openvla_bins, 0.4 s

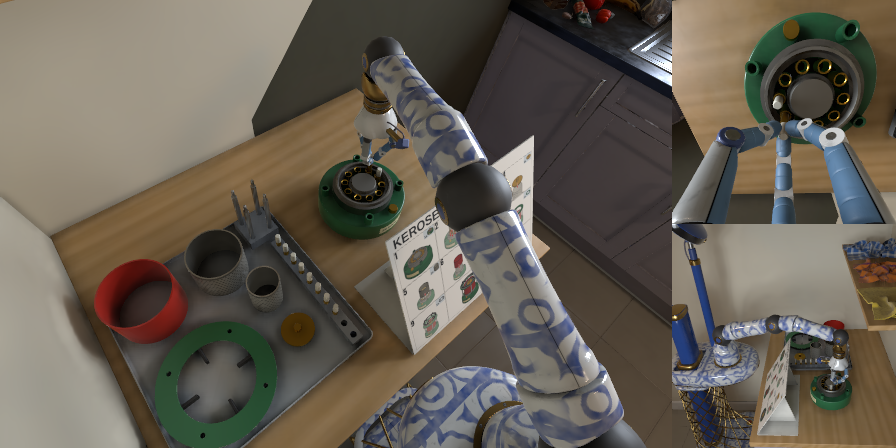R 84 -161 876, 0 54 84, -100 5 -3, 6, tips 0 -12 146, 10 5 146, -10 5 146. Base. Camera 1636, 5 -54 -84

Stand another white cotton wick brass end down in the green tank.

128 132 135 128 128 128 0 128 128 128 128 128 128 128 128 128 128 128 128
